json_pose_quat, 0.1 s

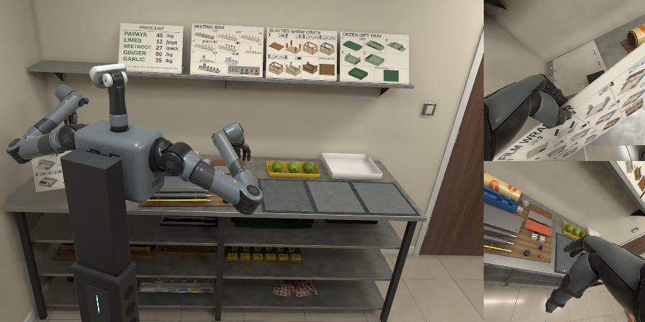R 490 -302 347, 0 0 -100, 100 -1 0, 96, tips 17 -13 122, 29 106 123, 6 107 125, -18 107 121. L 402 552 373, -17 -16 -97, -69 -68 24, 0, tips 17 -38 123, 24 -51 125, 6 -51 124, -13 -50 120. Base. Camera -1031 -840 1131, 85 29 -43, 35 -94 6
{"right": {"position": [0.490, -0.302, 0.347], "rotation": [0.001, 0.710, 0.704, -0.002], "gripper": 0.096, "thumb": [0.017, -0.013, 0.122], "index": [0.029, 0.106, 0.123], "middle": [0.006, 0.107, 0.125], "ring": [-0.018, 0.107, 0.121]}, "left": {"position": [0.402, 0.552, 0.373], "rotation": [0.109, 0.915, -0.384, -0.049], "gripper": 0.000, "thumb": [0.017, -0.038, 0.123], "index": [0.024, -0.051, 0.125], "middle": [0.006, -0.051, 0.124], "ring": [-0.013, -0.050, 0.120]}, "base": [0.000, 0.000, 0.000]}

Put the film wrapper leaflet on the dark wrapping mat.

{"right": {"position": [0.489, -0.303, 0.347]}, "left": {"position": [0.402, 0.551, 0.374], "thumb": [0.021, -0.067, 0.108], "index": [0.022, -0.032, 0.116], "middle": [0.006, -0.042, 0.119], "ring": [-0.013, -0.048, 0.119]}, "base": [0.000, 0.000, -0.001]}
